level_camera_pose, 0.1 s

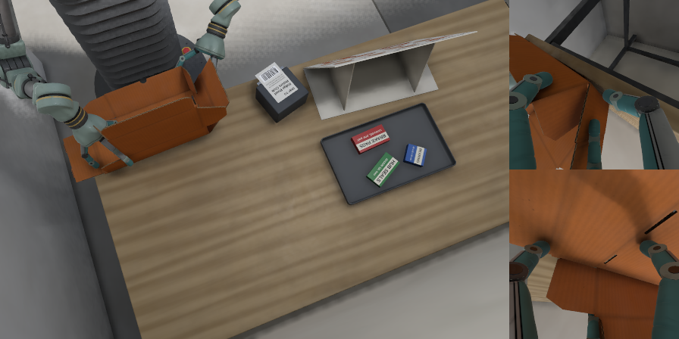R -379 1120 359, 41 86 -30, 87 -26 43, 133, tips 0 -74 147, 65 38 146, -65 36 147. L -146 1123 590, -35 46 -82, 46 84 28, 73, tips 0 23 147, 61 -34 146, -35 -20 146. Base. Camera 1956, 2 96 27, 100 -2 0
R405780340541586470587474543133t500500500i500500500m500500500 L463781398465546418546584528073t500500500i500500500m500500500 B500500500

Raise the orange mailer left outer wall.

R406785341542586469586474544140t500494499i507494499m501507499 L464776393461552424557578525078i499490499m498495501
